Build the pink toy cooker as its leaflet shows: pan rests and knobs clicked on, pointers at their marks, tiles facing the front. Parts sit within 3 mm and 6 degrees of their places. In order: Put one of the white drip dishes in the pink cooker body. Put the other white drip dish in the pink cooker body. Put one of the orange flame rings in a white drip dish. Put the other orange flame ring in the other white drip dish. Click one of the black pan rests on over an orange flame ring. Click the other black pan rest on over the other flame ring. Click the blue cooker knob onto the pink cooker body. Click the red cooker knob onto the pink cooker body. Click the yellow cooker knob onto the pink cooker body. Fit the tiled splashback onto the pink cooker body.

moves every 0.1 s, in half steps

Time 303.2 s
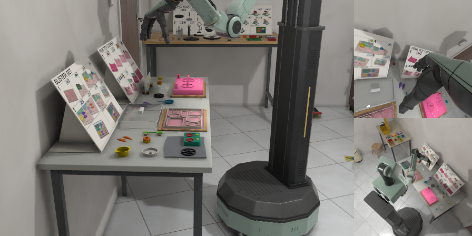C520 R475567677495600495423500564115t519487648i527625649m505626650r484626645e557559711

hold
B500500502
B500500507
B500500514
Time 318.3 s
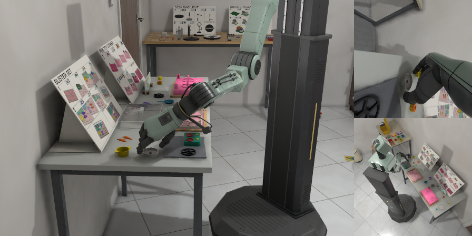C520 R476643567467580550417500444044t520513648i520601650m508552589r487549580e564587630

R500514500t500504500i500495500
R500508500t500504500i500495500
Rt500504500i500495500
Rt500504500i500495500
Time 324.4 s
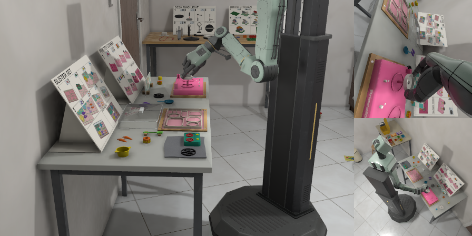C520 R512625748455580540434500425032t520521649i519589650m508554576r486552567e593603680

R500518500
R500518500
R500520500
R500524500
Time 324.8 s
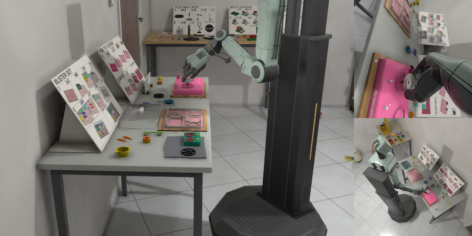C520 R512629748455580540434500425032t520521649i519589650m508554576r486552567e594603679

R500524500
R500522500
R500516500
R502512500t501508499i501491499
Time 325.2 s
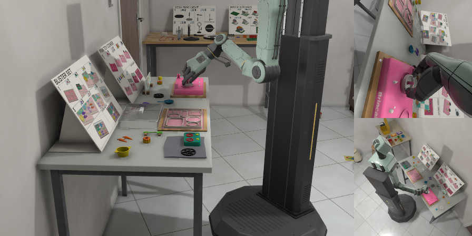C520 R512633748455580540434500425023t518527648i520585649m508554576r486552567e594603678

Rt503507499
R500510502t505507499
hold
hold
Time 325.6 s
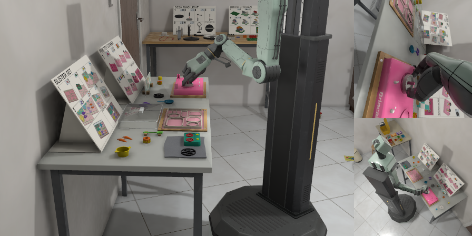C520 R512634748455580540434501425023t516528648i520586650m508554576r486552567e595603677

R500502502t504505500i501492499
R500498502t501502500i500497500
R500496502t499500500i500501500
R500494500t499499500
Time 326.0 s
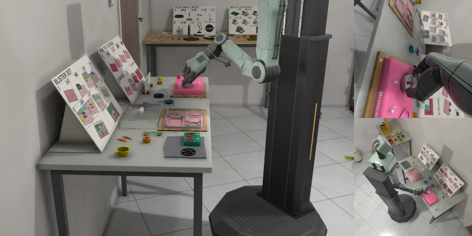C520 R512633749455580540434501425023t517528648i519586650m508554576r486552567e594603678

R500488500i500501500
R500480502t500498500i500501500
R498470516500510500500t500496500i500503500m500500501r500500501
R493462533500520500500t501492500i500507500m500499506r500498506
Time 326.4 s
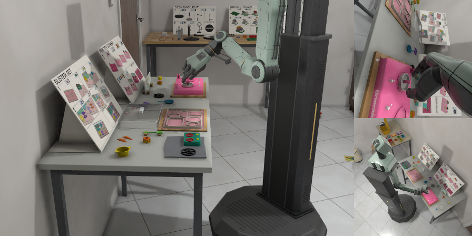C520 R512629750456580541432500427026t516526648i519588650m508554576r486552567e594603679

R489468555500526500500t502489501i500510500m500498509r501497508
R487480576500532500500t502487501i500511500m500498509r501497508
R488490586500534500500t502487501i500511500m500500507r500499506
R488496588500534502500t501489500i500510500m500500505r500500504
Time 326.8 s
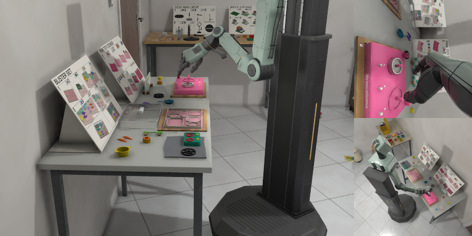C520 R510624766467580549417500444045t518512649i519601650m508552586r487548576e590603686

R488500588502534502500r500500503
R486502586502534500500
R486504584502534500500
R486508586502534500500
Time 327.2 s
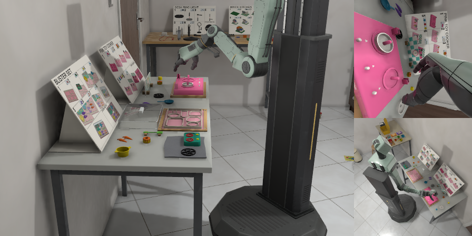C520 R507624786480580556405500468055t519506649i519607650m508552589r487548579e585601695

R486512586502534500500
R486514586502534500500t501499500
R486520586502534500500
R488524582502534500500
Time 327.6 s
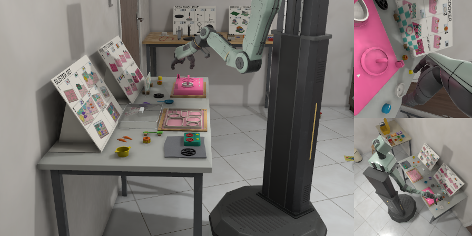C520 R505628805496580559400500493055t520505649i519607650m508552589r487548579e579598705

R489528571502534502500
R489530557502532502500
R493530533502524500500
R495524513502514500500
